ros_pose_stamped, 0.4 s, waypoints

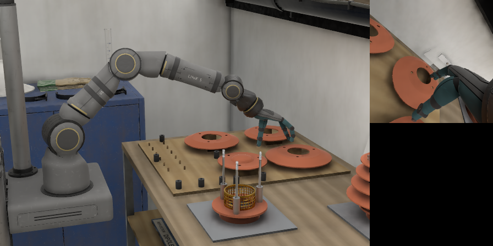R 676 -70 85, 15 -3 -99, 97 -20 15, 81, tips 12 -10 103, 19 85 106, 6 89 105. Base. Camera -35 -1578 628, 26 92 -28, 96 -28 -1
pose: {position: {x: 0.6759, y: -0.0698, z: 0.0849}, orientation: {x: 0.774, y: 0.629, z: 0.050, w: 0.057}}
gripper: {position: 0.0806}
thumb: {thumb_x: 0.0122, thumb_y: -0.0098, thumb_z: 0.1034}
index: {index_x: 0.0194, index_y: 0.0848, index_z: 0.1057}
middle: {middle_x: 0.0056, middle_y: 0.0888, middle_z: 0.1055}
base: {forward: 0.0000, left: 0.0000, turn_left: 0.000}

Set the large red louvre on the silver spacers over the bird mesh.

pose: {position: {x: 0.6868, y: -0.0584, z: 0.0623}, orientation: {x: 0.775, y: 0.628, z: 0.049, w: 0.058}}
thumb: {thumb_x: 0.0123, thumb_y: -0.0093, thumb_z: 0.1035}
index: {index_x: 0.0196, index_y: 0.0879, index_z: 0.1047}
middle: {middle_x: 0.0055, middle_y: 0.0887, middle_z: 0.1054}
base: {forward: -0.0001, left: 0.0001, turn_left: 0.000}
